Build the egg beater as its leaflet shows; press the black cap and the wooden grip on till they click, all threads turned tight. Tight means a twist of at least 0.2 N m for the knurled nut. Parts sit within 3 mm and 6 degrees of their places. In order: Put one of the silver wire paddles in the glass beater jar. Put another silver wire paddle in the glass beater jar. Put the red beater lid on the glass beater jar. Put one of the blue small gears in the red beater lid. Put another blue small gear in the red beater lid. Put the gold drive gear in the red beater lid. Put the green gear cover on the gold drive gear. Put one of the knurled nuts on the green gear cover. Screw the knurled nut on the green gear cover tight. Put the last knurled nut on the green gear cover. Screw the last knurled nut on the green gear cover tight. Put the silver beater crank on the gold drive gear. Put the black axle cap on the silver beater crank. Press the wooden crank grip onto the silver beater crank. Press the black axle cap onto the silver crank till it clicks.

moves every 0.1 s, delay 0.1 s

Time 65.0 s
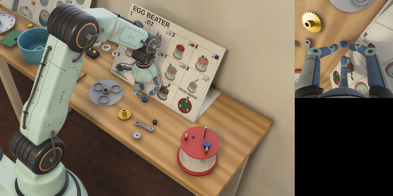C550 R502779500501600500562500579033t500475647i521512647m479512646e459661450

hold
R501509499
R502518499
R501521499
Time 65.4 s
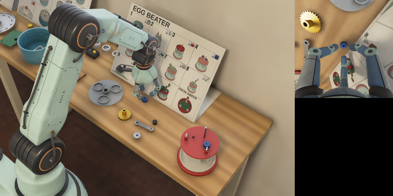C550 R502781500501600500562500579033t500475647i521512647m479512646e459661450

R500519500t500506500i495497500m505497500
R500512500t500511500m509495500
R500506499t500508500m509495500
Rt500505500i495497500m505497500
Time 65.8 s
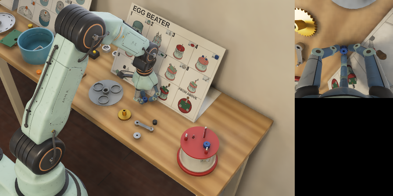C550 R502788500501600500562500579022t500482647i517510647m484510647e462664453

Rt500502499i497498499m502499499
Rt500507497i490494495m508495495
Rt500513493i484491490m516491490
Rt500514493i482490489m518490489
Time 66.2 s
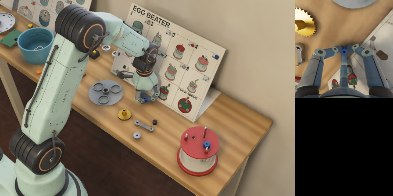C550 R502788500501600500562500579015t500485646i514508646m487507646e462664453

Rt500515492i482489489m518490489
Ri482489489
Rt500510495i487493493m512493493
R500499500
